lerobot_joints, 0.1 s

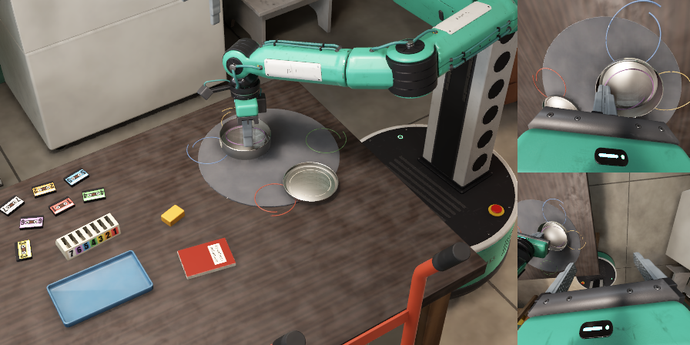R joints 108 39 -94 87 -77 98 -131, 639 -227 257, 0 0 -100, 0 -100 0, 110. L joints 91 8 -102 70 84 -86 31, 690 19 44, 10 18 -98, -51 -83 -21, 0. Torso joints 578. Camera 1527 1211 1393, -42 -57 -71, -80 60 -2
{"right_j1.pos": 107.6, "right_j2.pos": 39.3, "right_j3.pos": -93.5, "right_j4.pos": 87.4, "right_j5.pos": -76.8, "right_j6.pos": 98.2, "right_j7.pos": -131.3, "right_grip.pos": 100, "left_j1.pos": 90.9, "left_j2.pos": 8.5, "left_j3.pos": -101.6, "left_j4.pos": 69.7, "left_j5.pos": 84.5, "left_j6.pos": -85.8, "left_j7.pos": 30.6, "left_grip.pos": 0, "t1.pos": 577.5}

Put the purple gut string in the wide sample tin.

{"right_j1.pos": 107.7, "right_j2.pos": 39.3, "right_j3.pos": -93.5, "right_j4.pos": 87.5, "right_j5.pos": -76.8, "right_j6.pos": 98.2, "right_j7.pos": -131.3, "right_grip.pos": 100, "left_j1.pos": 89.9, "left_j2.pos": 8.0, "left_j3.pos": -102.8, "left_j4.pos": 69.3, "left_j5.pos": 84.1, "left_j6.pos": -84.3, "left_j7.pos": 31.2, "left_grip.pos": 0, "t1.pos": 577.3}
